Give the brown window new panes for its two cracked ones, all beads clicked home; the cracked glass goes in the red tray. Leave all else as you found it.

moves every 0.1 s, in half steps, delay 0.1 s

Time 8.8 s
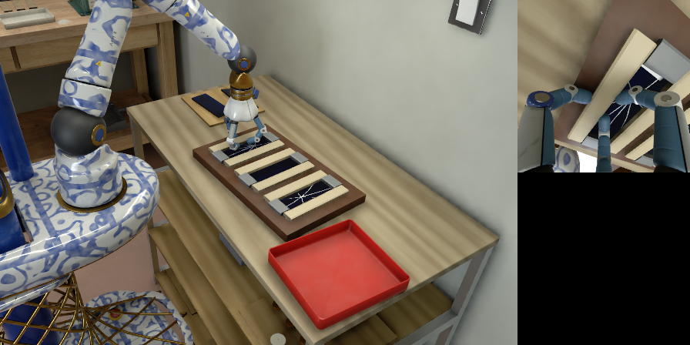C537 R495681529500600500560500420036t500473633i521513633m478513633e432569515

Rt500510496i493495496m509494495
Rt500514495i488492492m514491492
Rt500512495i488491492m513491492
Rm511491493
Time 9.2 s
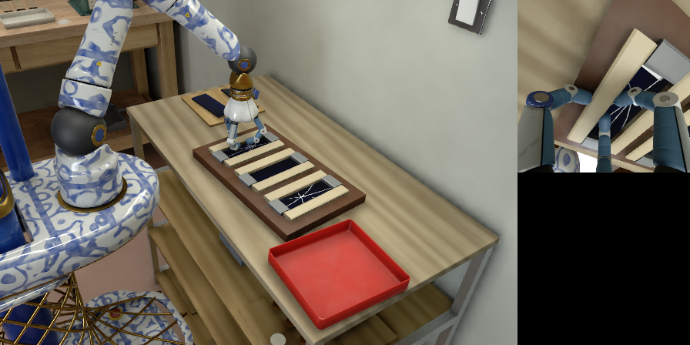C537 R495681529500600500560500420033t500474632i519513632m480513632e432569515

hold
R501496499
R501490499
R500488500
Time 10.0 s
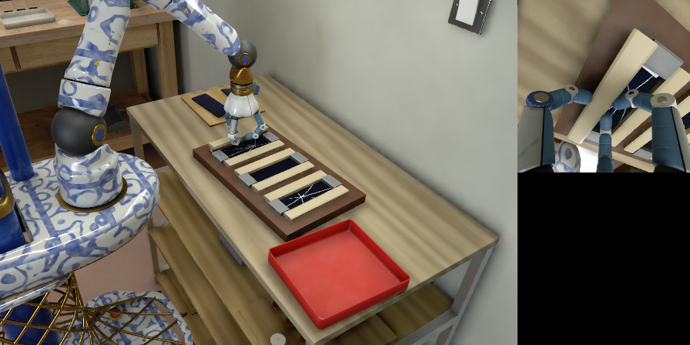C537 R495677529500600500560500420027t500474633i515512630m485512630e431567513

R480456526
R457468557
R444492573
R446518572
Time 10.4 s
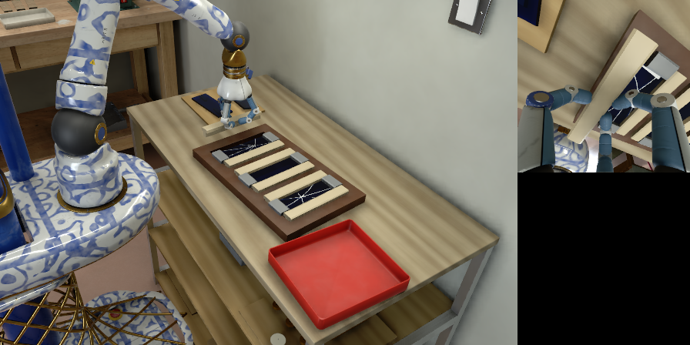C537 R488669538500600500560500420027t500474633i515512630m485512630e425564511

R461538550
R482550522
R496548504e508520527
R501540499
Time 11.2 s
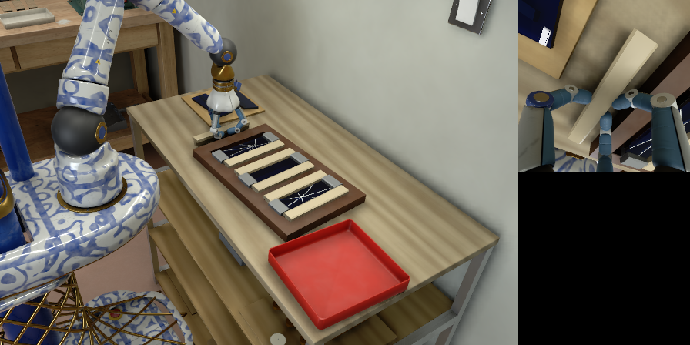C537 R482684547500600500560500420027t500474633i515512630m485512630e424571521

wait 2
R500502500m507493495
Rt500508496i498496498m502496498
Rt500500499i507501502m493501502
Rt500494501i513504504m487504504
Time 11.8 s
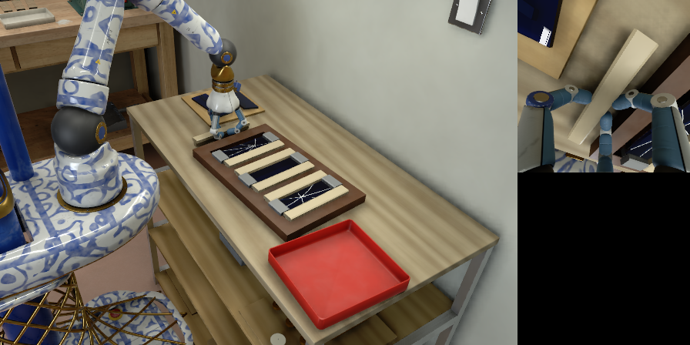C537 R482685546500600500560500420027t500474633i515513629m485513630e424571521

Rt500493501i513504504m486505504
Rt500494501i512504503m487504503
Rt500498500i505502501m495501501
Ri501500500m499500500
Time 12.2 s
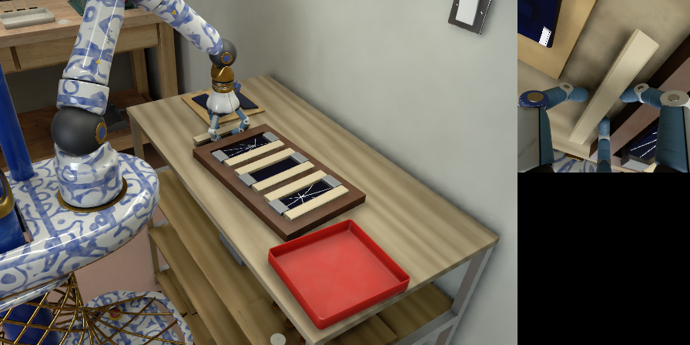C537 R482685546500600500560500420051t500467634i529517634m470517634e424571521

R500496500
R500484500i499499500
R501472499
R508456491m501499500
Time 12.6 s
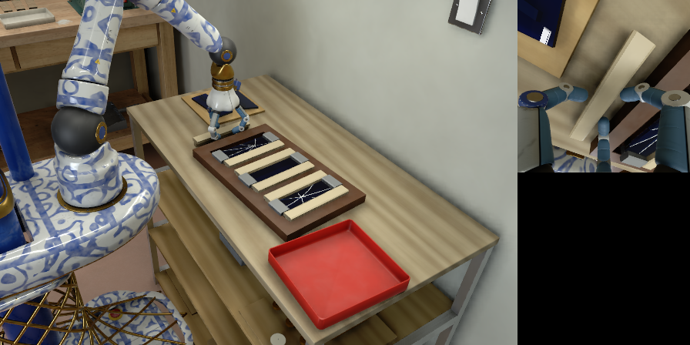C537 R482682547500600500560500420051t500467633i529517634m470517634e423570520

R517448477
R542460447
R563478420
R574492405
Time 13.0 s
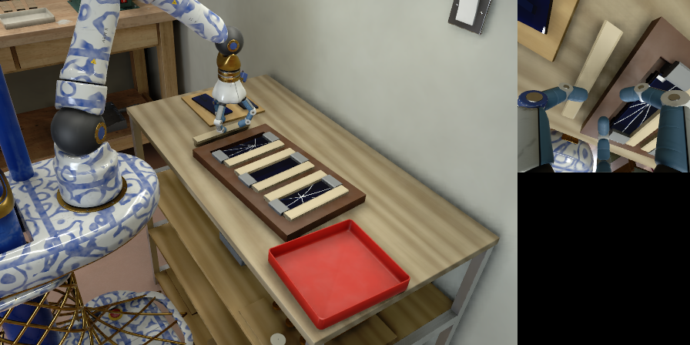C537 R486674540500600500560500420050t500467633i529516634m471516634e424566514

R573500404500500500500
R565512413
R554522428
R533526455
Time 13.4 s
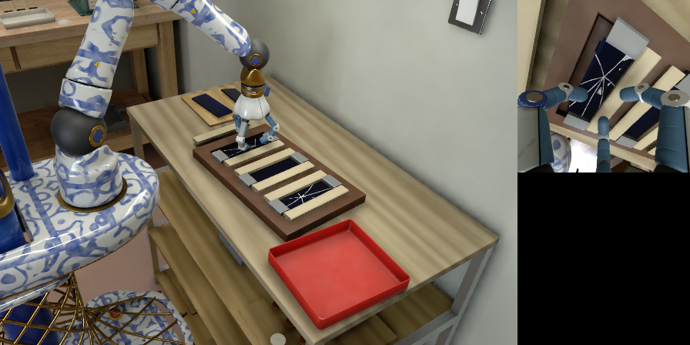C537 R503675518500600500560501420050t500467633i529516634m471516634e435567510

R514528482
R502526496
R500522500
R500512500
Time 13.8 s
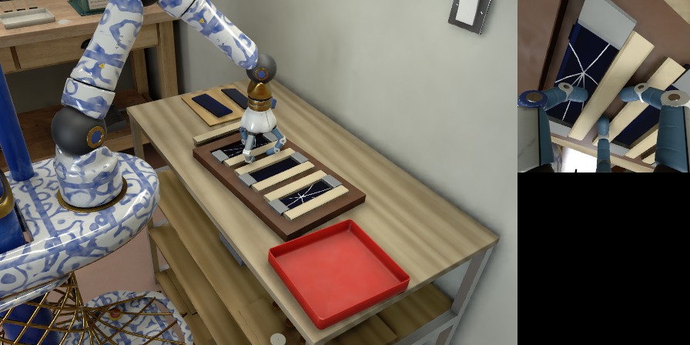C537 R506681514500600500560500420050t500467633i529516633m471516634e441570510

Rm500501500
Ri500501501
R499506499
Rt500503500i497499500m503499500
Rt500508499i492496499m508496499
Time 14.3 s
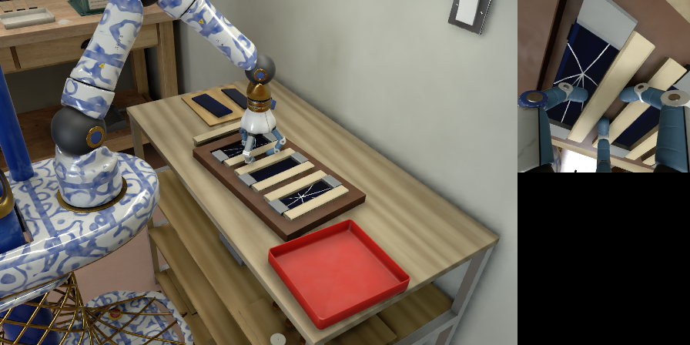C537 R506681514501600500560499420050t500467633i529516633m472516633e441570511

Rt500511499i489494499m511494499
Ri490495500
Rt500502500i495498500m499501500
Rt500501499i494497499
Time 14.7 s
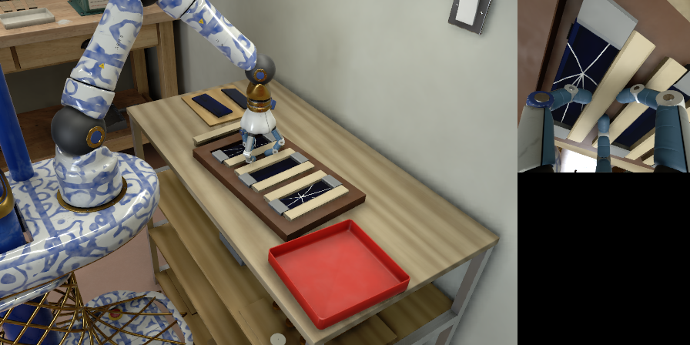C537 R506681514501600500560499420037t500474634i524513633m477513634e441570511

Ri498499499m502498499
Rt500506497i493496496m509495496
R499506499t500510495i488493493m514492493
Rt500512494i484491491m516491491
Rm515491491
Rm513491492
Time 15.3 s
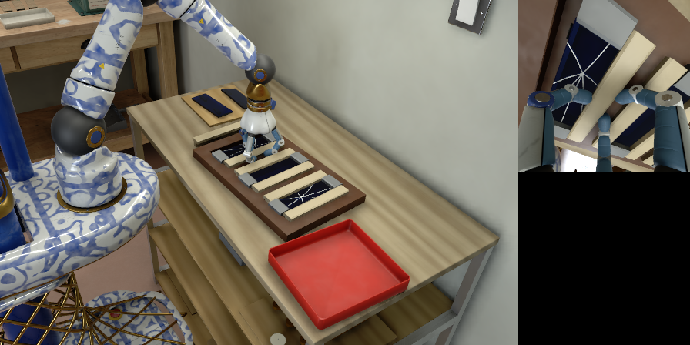C537 R506681514501600499560499420035t500474633i522513633m480513632e441570511

hold
R500502500
R500496500
R499490499
R499486499i491491493m505490495
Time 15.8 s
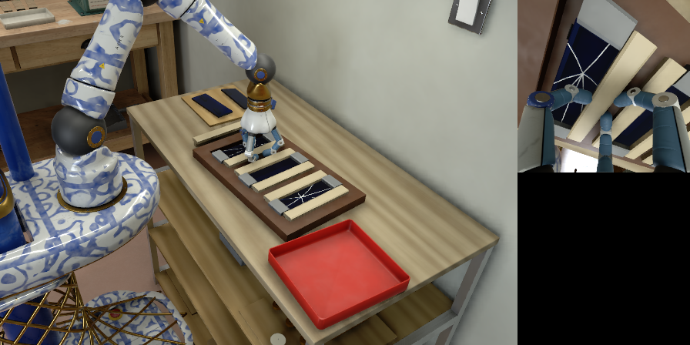C537 R506680514500600499560499420028t500474633i517513631m485513630e440570511

R500478500e492494499
R501470499i495491495m503489496
R508460491
R520454474
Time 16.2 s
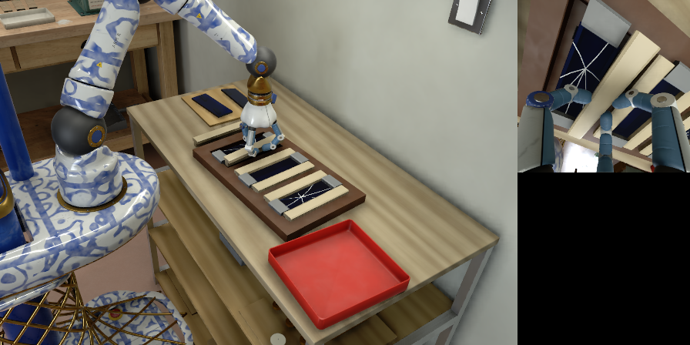C537 R506675513500600500560500420027t500473633i515512631m486513630e439568510

R543464446t500512493i496490496m502489496
R562480419
R573494404
R571504405i498490496m502489496
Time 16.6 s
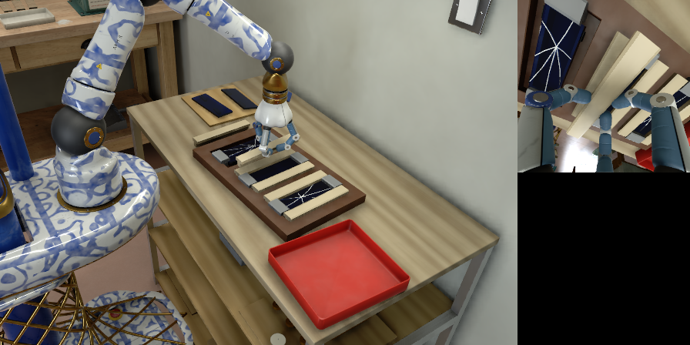C537 R517668499500600500560500420027t500473633i515512631m485512631e443568505

R559520424
R542532445t500513493m501489497
R522532470
R506526492
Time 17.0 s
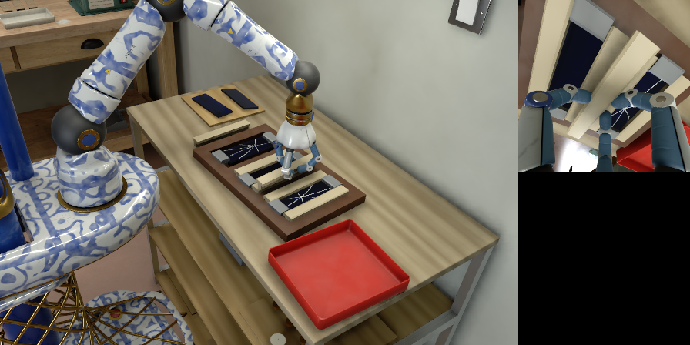C537 R528673484499600500559500420027t500473633i515511631m485512631e456574501

R499522501t500513492i499490496m500488496
R499518501501500499500
R500510500i499490496m499489497
R500504500
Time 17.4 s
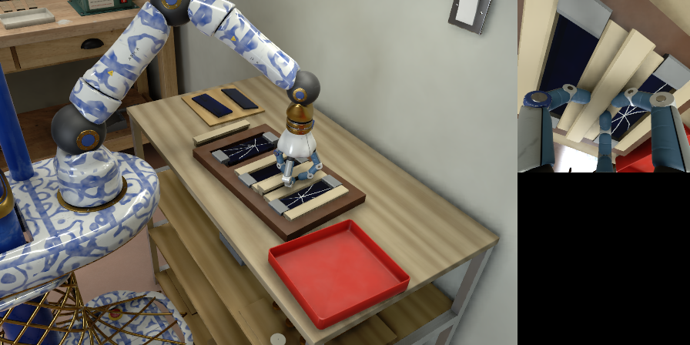C537 R528678484500600500560500420028t500472632i516510631m486511630e459576501

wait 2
Rt500507497i498496498m501497500
Rt500500501i499500500m501500500
Rt500499500i501500500m499500500
Rt500499502i502500500m498501500
Rt500498504i503500500m497501500
Ri503501500m497501500
Rt500497505i505501500m496502500
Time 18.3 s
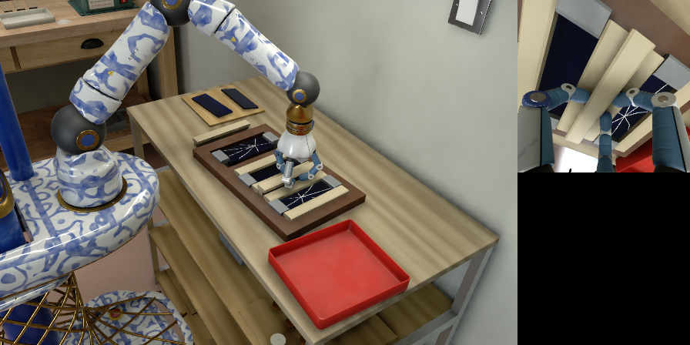C537 R528678484500600500560500420032t500470634i518512631m484513630e459576500

Rt500496504i504501500
Rt500498502i504501500m498501500
Rt500497500i501500500
Rt500499498i499500500
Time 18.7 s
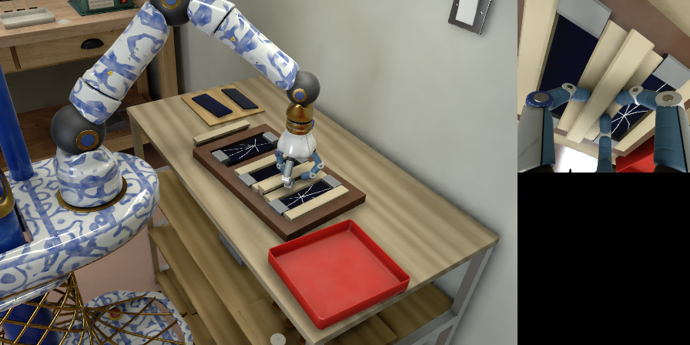C537 R528678484500600501559500420037t500470636i522513632m481514630e459576500

Rt500496500
Rt500497500
Rt500496501
Rt500497500
Rt500496501
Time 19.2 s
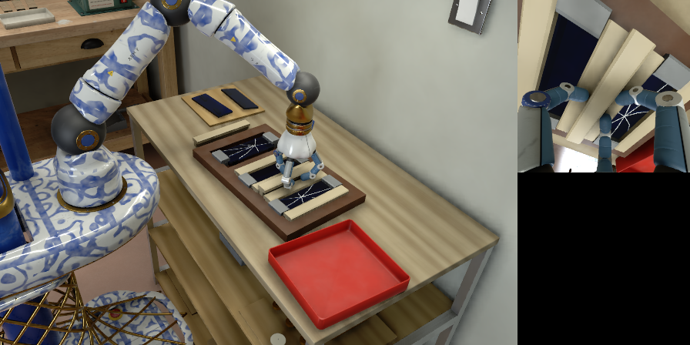C537 R528678484500600500560500420038t500468634i521514632m481514630e459576500

Rt500498500
Rt500497501
Rt500498500
Rt500498501
Rt500499500
Rt500499501
Rt500500501
Rt500499501
Rt500500501
Rt500499501
Rt500501500
Rt500499501
Rt500501500
Rt500499501
Rt500501500
Rt500499501
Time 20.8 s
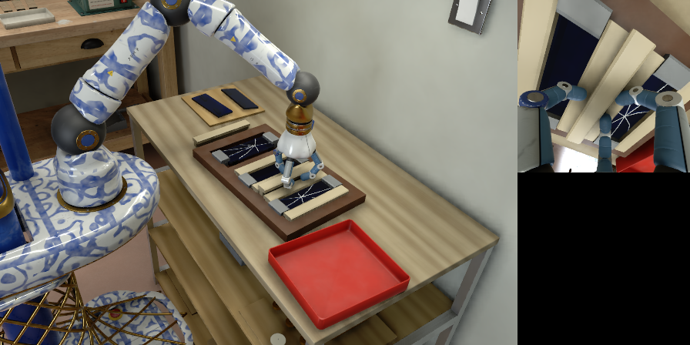C537 R528678484500600500560500420040t500465635i521514632m481514630e459576500

Rt500500501
Rt500499501
Rt500500499
Rt500499501
Rt500501500
Rt500499501
Rt500501500
Rt500499501
Rt500501500
Rt500499501
Rt500501500
Rt500499501
Rt500501500
Rt500499501
Rt500501500
Rt500499501
Rt500501500
Rt500499501
R500494500t500501500
R500480500t500499501
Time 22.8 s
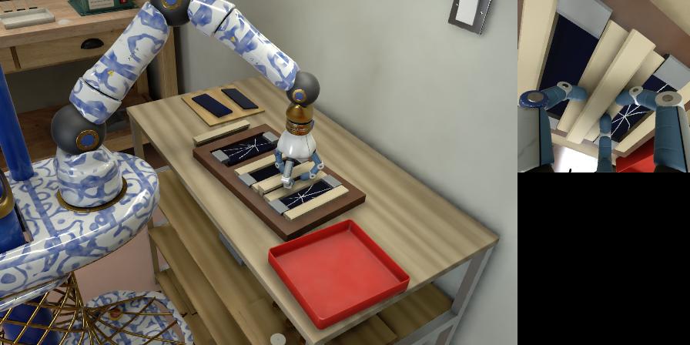C537 R528678484500600500560500420040t500465634i521514632m481514630e459576500

R496468514t500502501i503501500m496501501
R491462538t500500502i506503502m493502503
R483466568t500501500i506503502m492502503e467490529
R475480599t500501499i505502502m494502503
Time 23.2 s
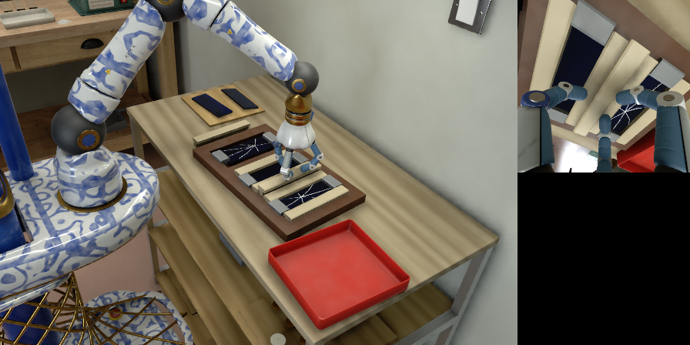C537 R527672488500600500559500420043t500466636i524515632m477515631e455573501

R470494617t500502498
R468498621t500501498
R467502623t500500499
R468506621
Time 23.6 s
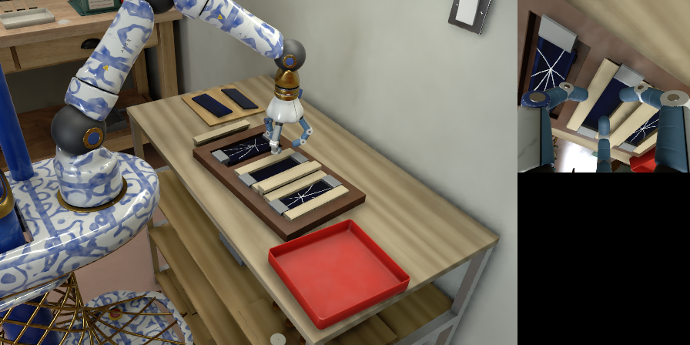C537 R521669512500600500560500420049t500468634i528516634m472517634e447573510

R474518603500500500500
R480536577
R487544546
R497538518
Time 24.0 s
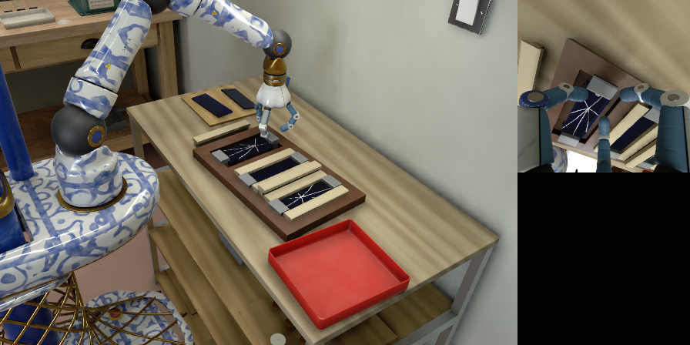C537 R516674535500600500559500420050t500467634i528516634m472517634e443577519

R498530504
R499524499
R500516497
hold
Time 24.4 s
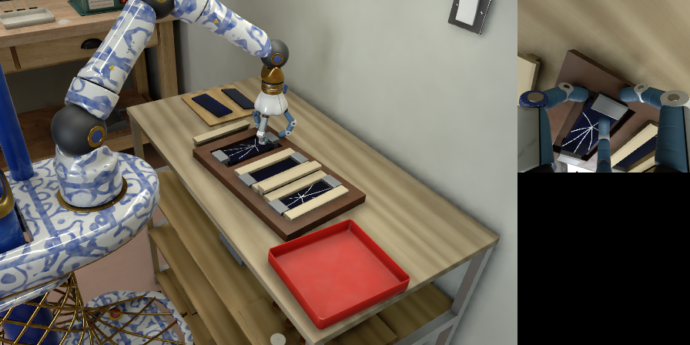C537 R515681537500600500559500420049t500467634i528516633m472517633e445580522

R500508500
hold
hold
Rt500505499i495497500m505497500
Rt500511499i490495500m510494500
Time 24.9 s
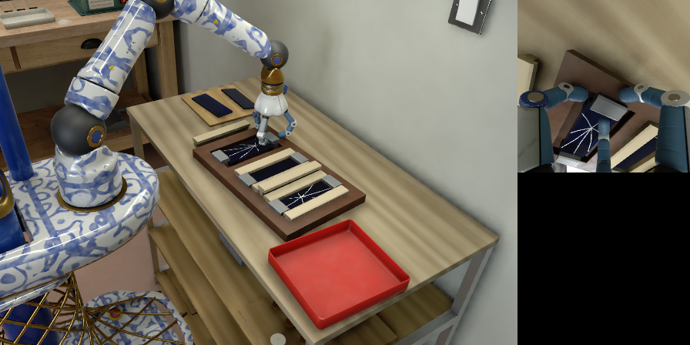C537 R515681537501600500560499420049t500467634i528516633m472516633e445580522

Rt500511499i489494500m510494500
R499506499i491495500m508495500
Rt500505500i501501501m498501501
Rt500501499i498499499m502499499
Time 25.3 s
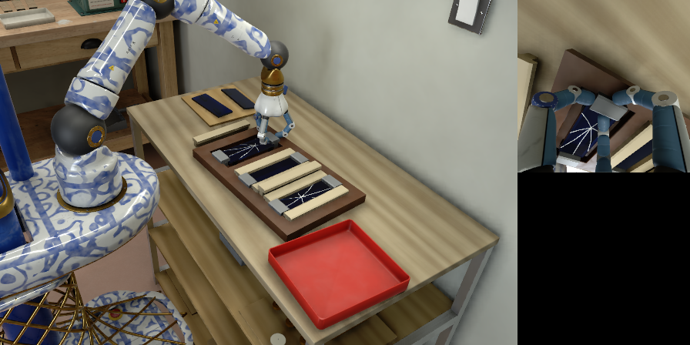C537 R515681537501600500559500420029t500478633i520511632m480511632e445580522

Rt500505496i492496496m508496496
Rt500507494i488493493m513492493
Rt500508494i487493492m514492492
Rm513493493
R500502500t500508496i487494493
R500498500
R500494500
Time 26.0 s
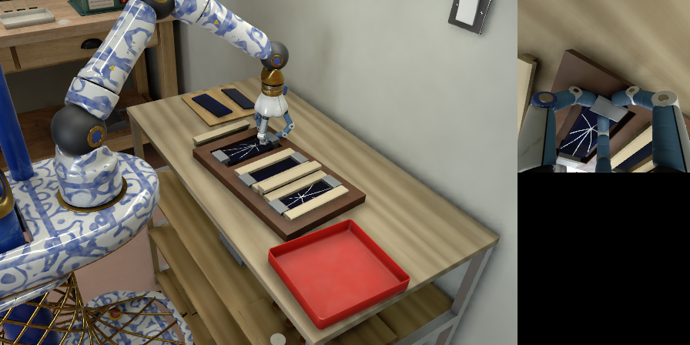C537 R515681537500600500560500420027t500479632i519510631m480511631e445580522

R500490500
R500484500
R500480500
R500474500
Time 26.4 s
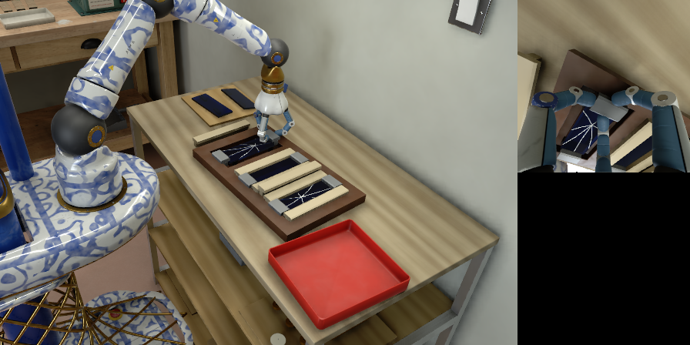C537 R515679537500600500560500420027t500480632i519510631m480511631e445580521

R499464499
R501458510
R504458529
R508468557
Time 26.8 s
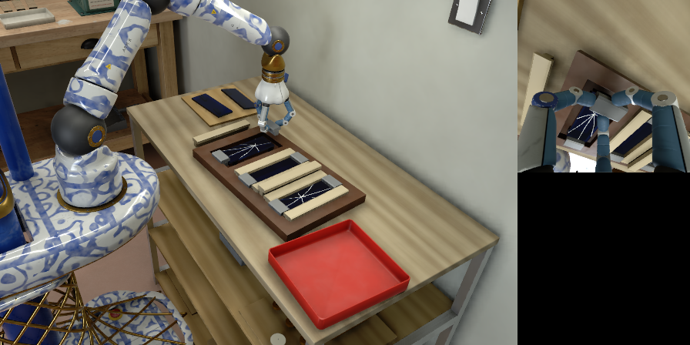C537 R515671539501600500559500420027t500480632i519510631m480511631e443577519

R513482587m514495493e510540536
R515496604
R514506610
R511518591
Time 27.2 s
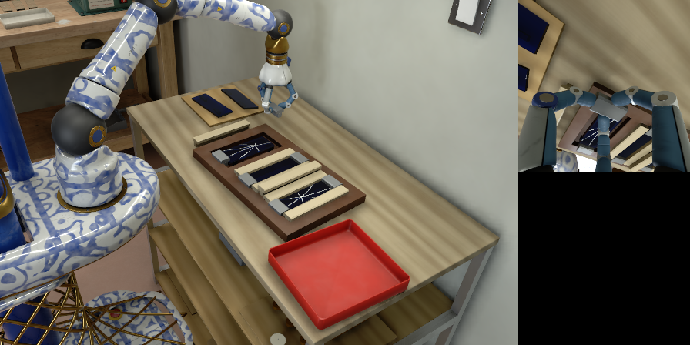C537 R518667558500600500559499420027t500480632i519510631m481511632e445585526

R508536560
R507546532
R503552513
R501550501
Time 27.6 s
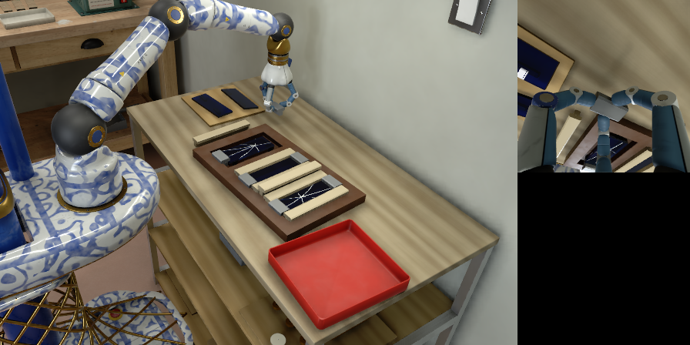C537 R520675570500600500559500420027t500480632i519510631m481511632e450596532

R499540499
R499530499500500500500
R500522500
R500514500
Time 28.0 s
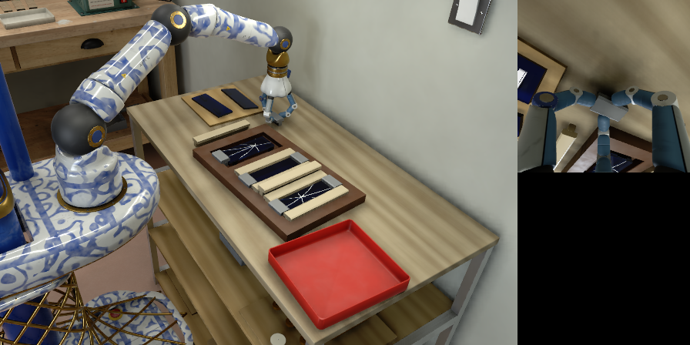C537 R520684570500600500559500420027t500480632i519510631m481511632e451600533

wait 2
R501506499t500503498i493497497m507497496
R501508499t500500501i499500500m501500500
Rt500499500i501500500m499500500
Rt500499500i501501500m499501500
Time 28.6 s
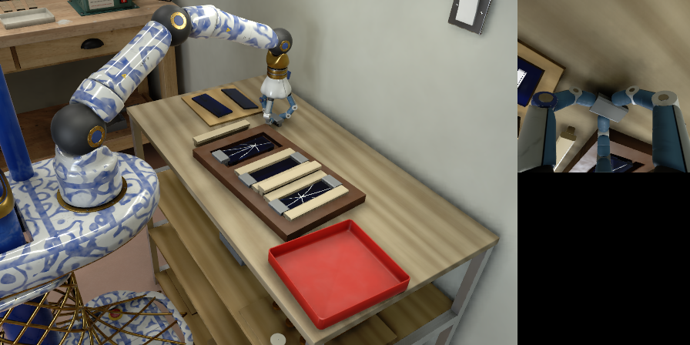C537 R520685570500600500560500420028t500479632i520510631m480511631e451600533

Rt500498500i501501500m499501500
Rt500497500i502502500m498502500
Rt500491501i508506502m493505503
R500498500t500488506i513509509m487508510
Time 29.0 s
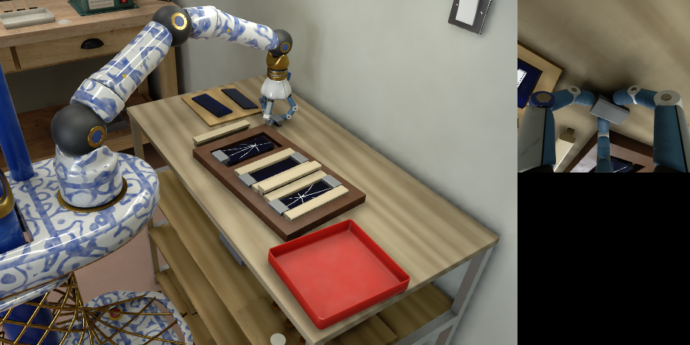C537 R520686570500600500560500420033t500476632i522511631m478513631e451601533

R500486500t500484513i515510515m488507513
R499472499t500484512i515509512m483509511
R497454497t500488507m479510508
R497440497m480509505
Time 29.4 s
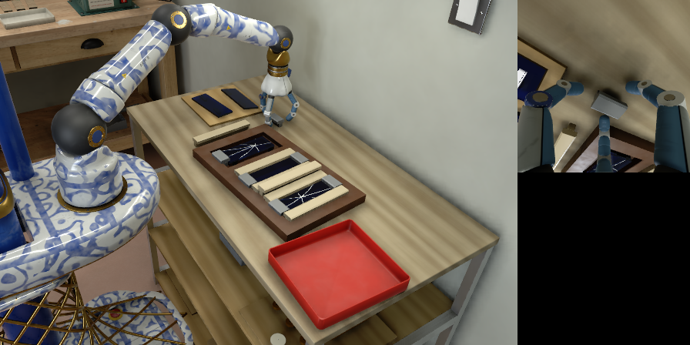C537 R520683570500600500560500420067t500459644i538522645m467520644e451599533

R498434491m496502501
R491436478t500498500m504498499
R478454442m507497498e465442478
R466474407t500498501m504498499e451426469
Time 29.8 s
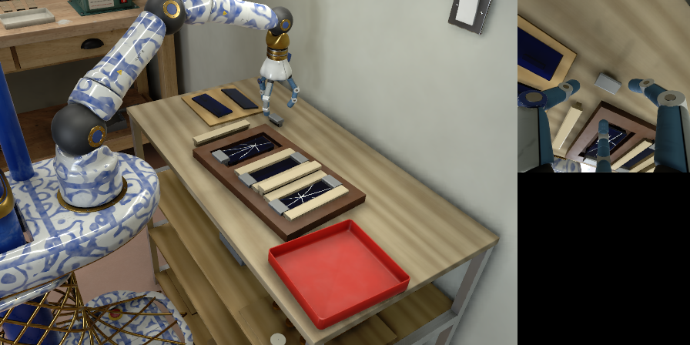C537 R519668566501600500560500420083t500452646i542524646m455526647e448592530

R459486390
R456494384
R458500383
R458504385
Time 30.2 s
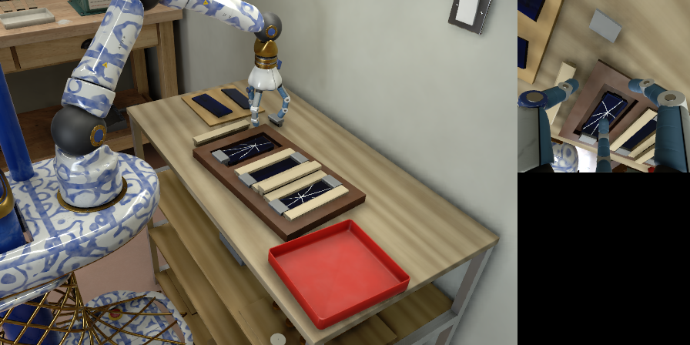C537 R509666542501600501559500420082t500451647i542524646m457525647e438575520

R461516396
R467530412
R483540448
R495542483
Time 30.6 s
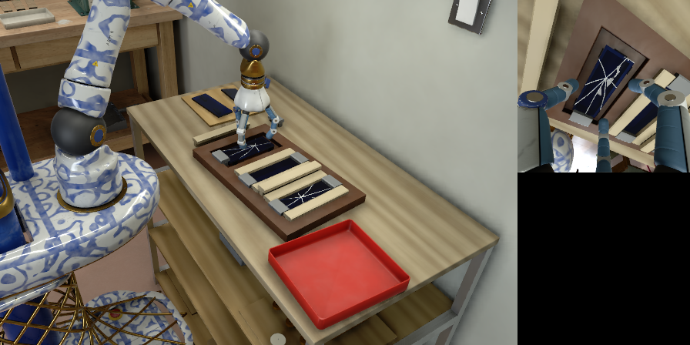C537 R501671521500600501560500420082t500451647i542524646m457525647e433566509

R499528499
hold
hold
R500500500
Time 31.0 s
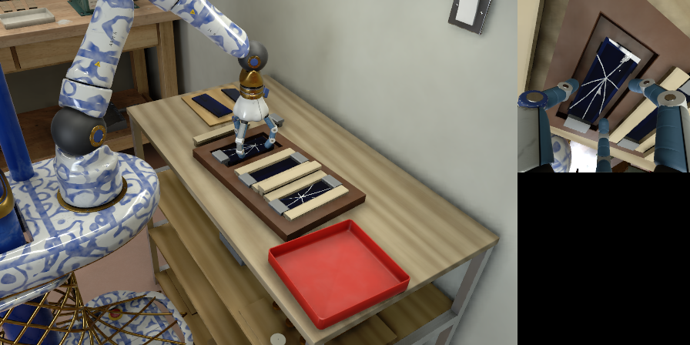C537 R501675520500600500560500420082t500451647i542524646m457525647e434567511

hold
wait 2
R500512500
R500522500
R501524499
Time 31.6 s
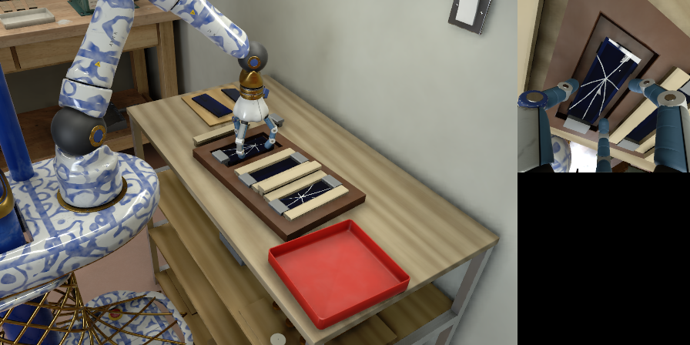C537 R501677520500600500560500420082t500451647i542524646m457525647e435568511

R500520497
R499512499
hold
hold
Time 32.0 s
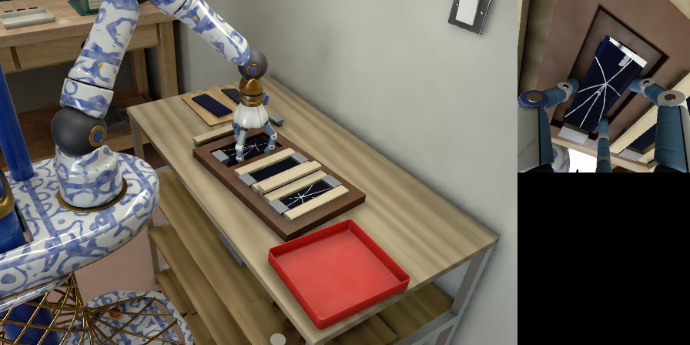C537 R501681520500600500560500420082t500451647i543524646m457524647e437569513

Rt500505499i495498500m505498500
Rt500510494
Rt500505499m505498499
Rt500502500i499500500m500499500
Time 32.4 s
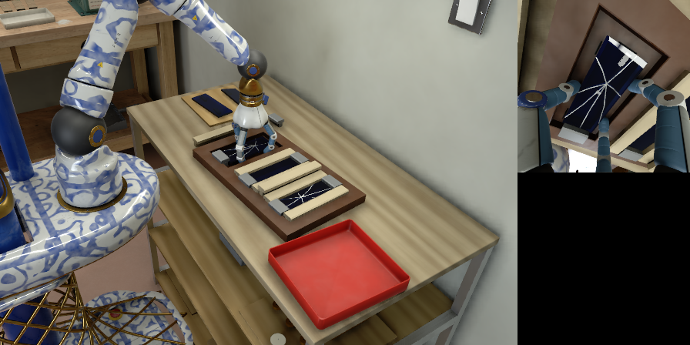C537 R501681520500600500560500420076t500455644i541524646m461523647e437569512

Rt500507501i494496500m505496500
Rt500512498i488493498m510493498
Rt500515497i485491497m514491497
Rt500515497i489491497
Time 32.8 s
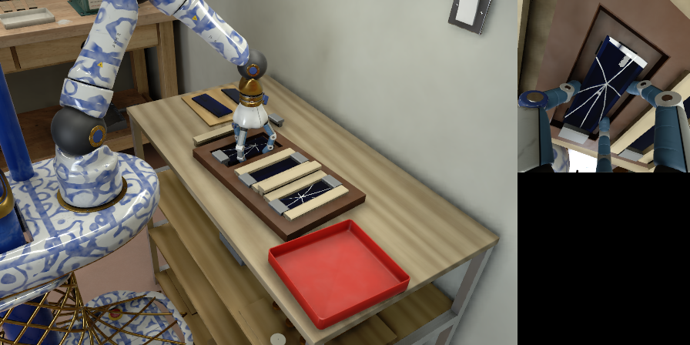C537 R501681520500600500560500420070t500455645i536523646m465522646e436569512

Ri494491498m508491498
Ri496491499m505491499
R500498500501500499500m504490499
R499496499505500493500
R500494500506500492500i496490498m504489498
